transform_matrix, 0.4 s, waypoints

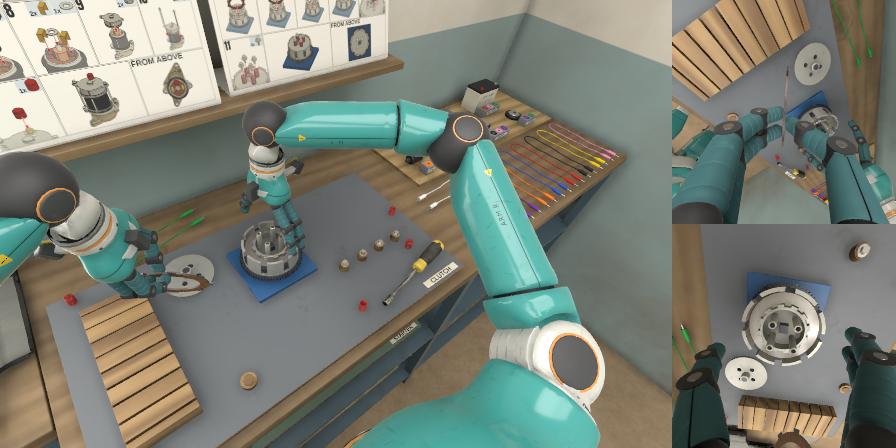R 577 -103 143, 1 1 -100, -97 -23 -1, 126, tips 0 -76 145, 12 74 147, -12 74 147. L 516 121 227, 16 -28 -95, 82 -50 29, 0, tips 0 8 145, 12 -7 146, -12 -8 146. Base. Camera 130 133 692, 50 -47 -73, -60 -79 9
right matrix: 0.230 -0.973 0.009 0.577 -0.973 -0.230 0.010 -0.103 -0.007 -0.011 -1.000 0.143; gripper: 0.126; thumb: 0.000 -0.076 0.145; index: 0.012 0.074 0.147; middle: -0.012 0.074 0.147
left matrix: 0.557 0.815 0.159 0.516 0.817 -0.504 -0.279 0.121 -0.147 0.286 -0.947 0.227; gripper: 0.000; thumb: 0.000 0.008 0.145; index: 0.012 -0.007 0.146; middle: -0.012 -0.008 0.146
base: 0.000 0.000 0.000

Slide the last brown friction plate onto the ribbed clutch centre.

right matrix: 0.146 -0.989 -0.023 0.572 -0.946 -0.146 0.289 -0.077 -0.289 -0.021 -0.957 0.174
left matrix: 0.831 0.534 0.157 0.534 0.537 -0.697 -0.475 0.088 -0.144 0.479 -0.866 0.230; thumb: 0.000 0.001 0.142; index: 0.012 -0.001 0.144; middle: -0.012 -0.002 0.144
